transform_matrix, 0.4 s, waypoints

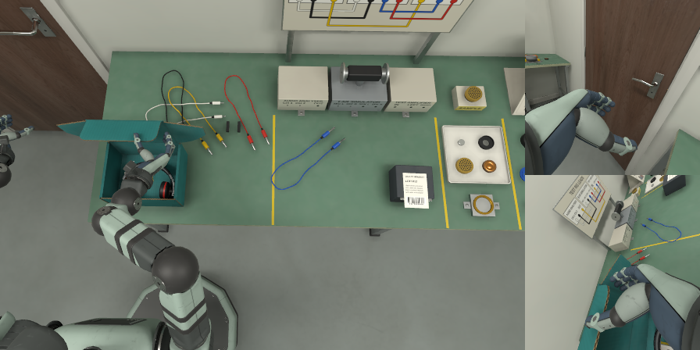R 602 -86 307, 94 32 -9, 23 -83 -50, 69, tips 16 -3 104, 18 78 105, 3 78 105, -10 79 102. L 672 336 230, 77 -35 -54, -42 -91 0, 66, tips 13 0 105, 17 -79 105, 3 -79 105, -11 -79 103. Base. Camera 230 -389 1260, 27 1 -96, 1 -100 0
right matrix: 0.236 0.229 0.944 0.602 -0.455 -0.833 0.315 -0.086 0.859 -0.504 -0.093 0.307; gripper: 0.069; thumb: 0.016 -0.003 0.104; index: 0.018 0.078 0.105; middle: 0.003 0.078 0.105; ring: -0.010 0.079 0.102
left matrix: 0.486 -0.419 0.767 0.672 -0.227 -0.908 -0.352 0.336 0.844 -0.003 -0.536 0.230; gripper: 0.066; thumb: 0.013 0.000 0.105; index: 0.017 -0.079 0.105; middle: 0.003 -0.079 0.105; ring: -0.011 -0.079 0.103
base: 0.000 0.000 0.000

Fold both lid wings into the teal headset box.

right matrix: 0.235 0.225 0.946 0.602 -0.455 -0.834 0.312 -0.088 0.859 -0.503 -0.094 0.255; gripper: 0.051; thumb: 0.003 0.004 0.104; index: 0.018 0.079 0.106; middle: 0.004 0.079 0.105; ring: -0.011 0.080 0.102
left matrix: 0.488 -0.420 0.766 0.674 -0.229 -0.908 -0.352 0.336 0.843 -0.004 -0.539 0.229; thumb: 0.013 -0.001 0.105; index: 0.017 -0.078 0.105; ring: -0.011 -0.080 0.103
